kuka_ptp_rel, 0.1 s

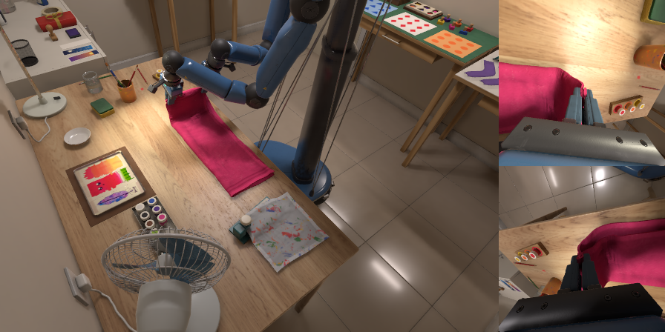R joints -45 7 111 -23 -109 3, 426 16 864, 35 -16 -92, -49 81 -33, 9. L joints -7 15 101 13 -101 -134, 559 104 866, 22 -25 -94, 54 -77 34, 9. Torso joints 646. Base. Camera 297 1121 1656, -6 -64 -76, -100 3 5

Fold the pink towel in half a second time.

R: PTP_REL {A1 0.20, A2 -0.03, A3 -0.01, A4 0.12, A5 0.10, A6 -0.11}
R: GRIP(7.1)
L: PTP_REL {A1 -0.11, A2 0.13, A3 -0.24, A4 -0.08, A5 0.07, A6 0.07}
L: GRIP(7.0)
SET_base({forward -6.9, left 10.1, turn_left 0.00})
